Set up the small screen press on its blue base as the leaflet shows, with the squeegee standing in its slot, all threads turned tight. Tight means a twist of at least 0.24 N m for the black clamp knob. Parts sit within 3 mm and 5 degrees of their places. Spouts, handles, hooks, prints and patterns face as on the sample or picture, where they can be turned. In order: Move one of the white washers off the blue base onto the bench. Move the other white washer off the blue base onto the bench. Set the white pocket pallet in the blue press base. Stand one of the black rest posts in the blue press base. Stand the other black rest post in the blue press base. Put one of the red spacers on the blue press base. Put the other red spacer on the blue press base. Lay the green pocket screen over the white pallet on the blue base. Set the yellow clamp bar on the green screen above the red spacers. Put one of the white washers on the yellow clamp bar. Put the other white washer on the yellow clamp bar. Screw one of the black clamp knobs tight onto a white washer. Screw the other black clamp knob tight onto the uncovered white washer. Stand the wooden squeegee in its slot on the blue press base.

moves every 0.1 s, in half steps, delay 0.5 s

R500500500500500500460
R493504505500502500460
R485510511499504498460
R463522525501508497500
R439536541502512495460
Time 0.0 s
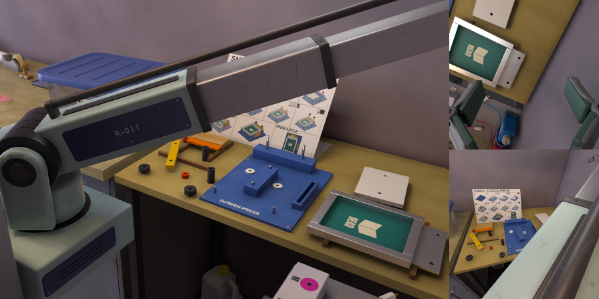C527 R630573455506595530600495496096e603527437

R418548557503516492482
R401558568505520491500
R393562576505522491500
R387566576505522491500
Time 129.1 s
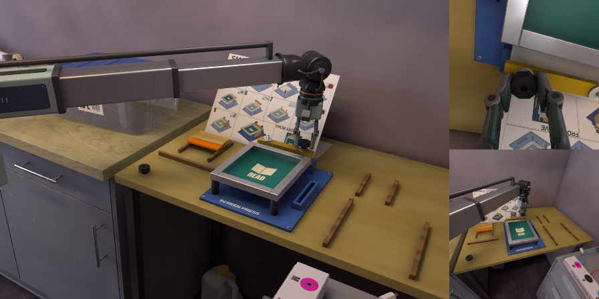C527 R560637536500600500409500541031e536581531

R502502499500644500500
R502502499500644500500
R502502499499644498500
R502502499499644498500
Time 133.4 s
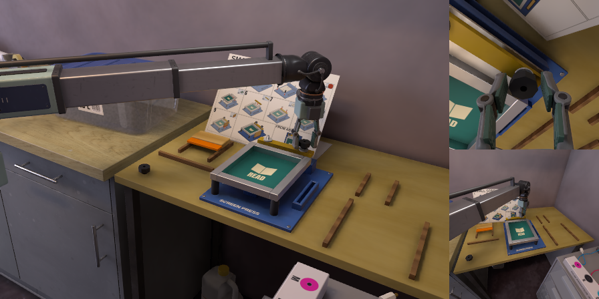C527 R561637537500600500594500534043e536582531

R499500498498354501500
R500500500498354501500
R500500500500356500500
R500500500500356500500
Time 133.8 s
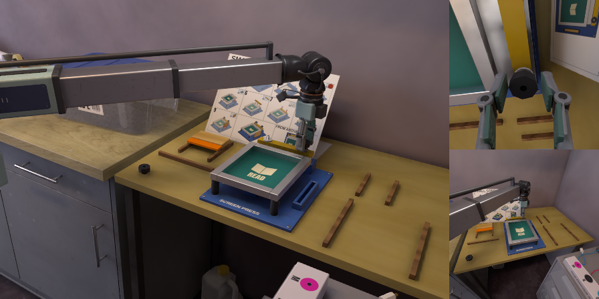C527 R561637537500600500551500586043e536582531

R500500500500356500500
R500500500500356500500
R500500500500356500500
R500500500500356500500
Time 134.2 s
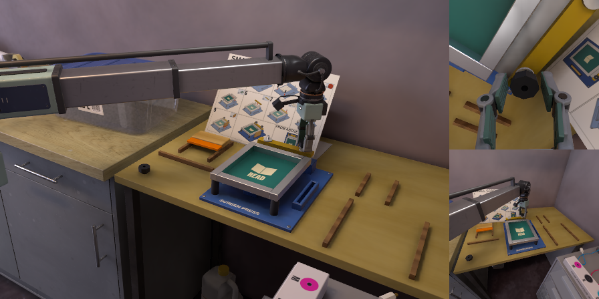C527 R561637536500600500466500594043e536582531

R500500500500356500500
R500500500500354500500
R500500500500354500500
R500500500500356500500
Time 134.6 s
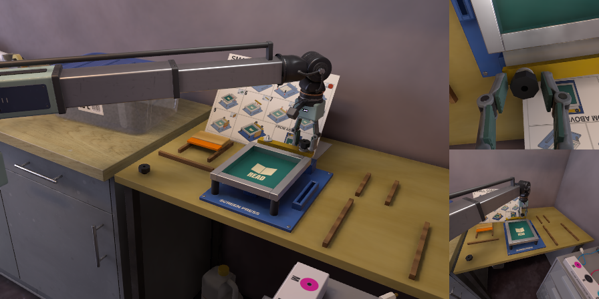C527 R561637536500600500415500552043e536582531

R500500500500366500500
R500500500500386500500
R500500500500416500500
R500500500500450500500
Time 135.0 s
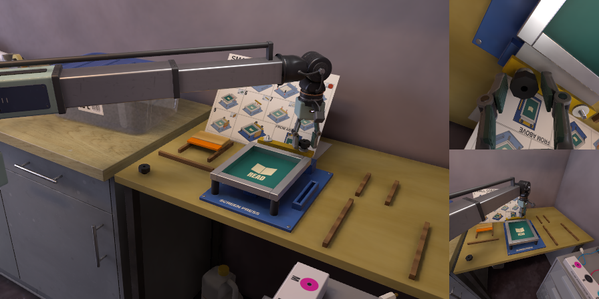C527 R561637536500600500405500468043e536582530

hold
hold
R500500500500498500460
R500500500500500500460
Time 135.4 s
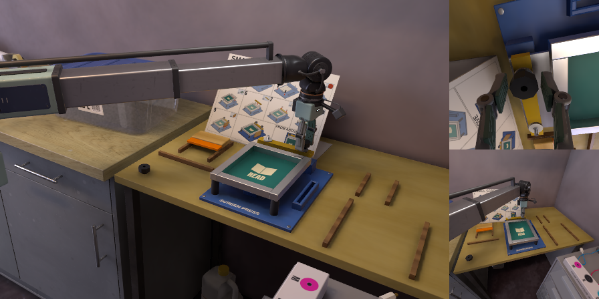C527 R561637536500600500449500414043e536582531

R500500500500500500460
R500500500500500500468
hold
hold
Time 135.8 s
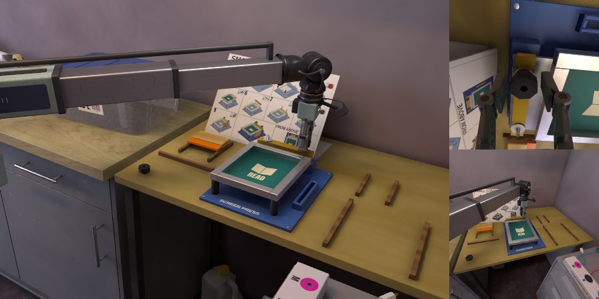C527 R561637536500600500462500407043e536582531

R500500500500512500500
R500500500500536500500
R500500500500568500500
R500500500500600500500
R500500500500624500500
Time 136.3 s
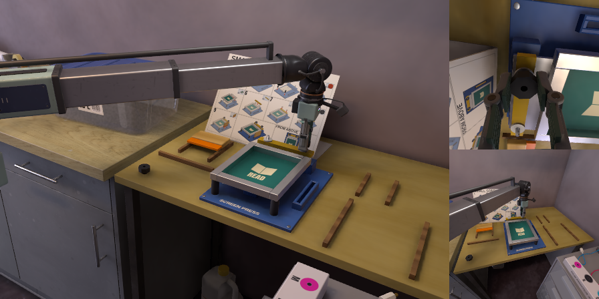C527 R561637536500600500463500407031e536582531

R500500500500636500500
R500500500500642500500
R500500500500644500500
R500500500500644500500
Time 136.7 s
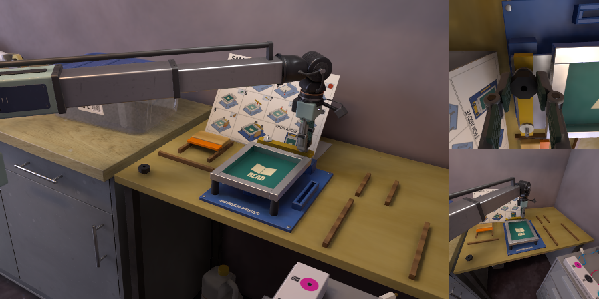C527 R561637536500600500444500417031e536582531

R500500500500644500500
R500500500500644500500
R500500500500644500500
R500500500500644500500
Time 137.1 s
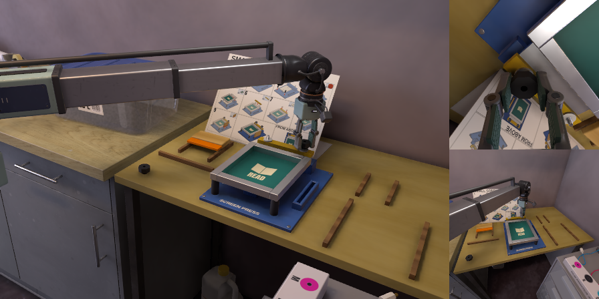C527 R561637536500600500401500485031e536582530

R500500500500644500500
R500500500500644500500
R500500500500644500500
R500500500500644500500
